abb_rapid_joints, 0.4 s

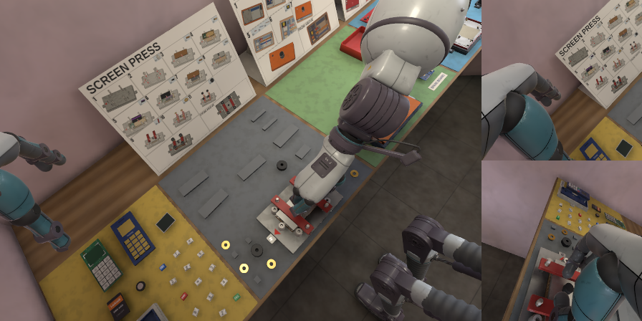R joints 144 16 -106 125 77 -38 40, 458 227 71, -4 2 -100, 17 99 1, 12, tips 24 35 134, 26 82 135, 9 54 92. L joints 19 107 31 89 113 -67 -10, 703 581 327, 0 0 -100, -95 30 0, 119, tips 21 14 152, 30 -130 154, 6 -130 154. Torso joints 285. Camera 395 442 648, 41 -26 -88, -68 -72 -10
T_ROB_R: MoveAbsJ [143.9,15.5,-105.7,125.1,76.5,-38.3,39.5], vmax, fine, tool0;
T_ROB_R: g_MoveTo 12.4;
T_ROB_R: Set_thumb [24.2,35.1,133.6];
T_ROB_R: Set_index [25.7,81.8,135.3];
T_ROB_R: Set_middle [9.0,54.1,92.2];
T_ROB_L: MoveAbsJ [19.4,107.2,31.2,88.9,113.0,-67.3,-10.3], vmax, fine, tool0;
T_ROB_L: g_MoveTo 119.0;
T_ROB_L: Set_thumb [21.4,13.6,151.9];
T_ROB_L: Set_index [29.9,-129.6,153.6];
T_ROB_L: Set_middle [5.8,-130.1,154.5];
Set_torso [285.0];

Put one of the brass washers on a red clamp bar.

T_ROB_R: MoveAbsJ [142.7,0.9,-102.3,118.6,64.4,-50.4,67.0], vmax, fine, tool0;
T_ROB_R: g_MoveTo 12.2;
T_ROB_R: Set_thumb [24.1,34.7,133.6];
T_ROB_R: Set_index [25.9,81.9,135.3];
T_ROB_R: Set_middle [9.0,54.5,91.7];
T_ROB_L: MoveAbsJ [19.6,107.2,31.3,89.0,112.9,-67.4,-10.2], vmax, fine, tool0;
T_ROB_L: Set_thumb [21.4,13.5,151.9];
Set_torso [283.8];
